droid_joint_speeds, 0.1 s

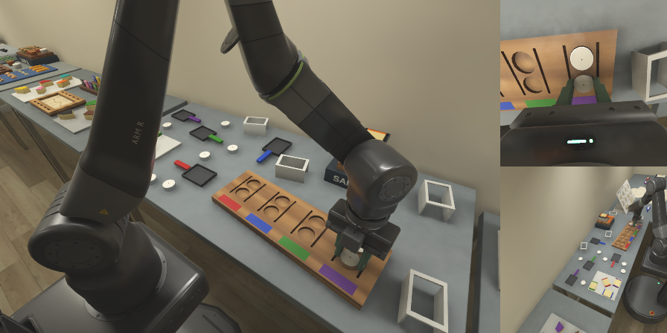R joints 42 41 95 0 44 -36, 357 -362 41, 0 0 -100, -11 -99 0, 37. Torso joints 500. Base. Camera 26 -385 512, 60 50 -62, 60 -80 -5

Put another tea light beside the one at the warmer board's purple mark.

[-0.01, 0.04, 0.00, 0.00, -0.03, 0.01, 0.51, 0.000, 0.000, 0.000, 0.00]
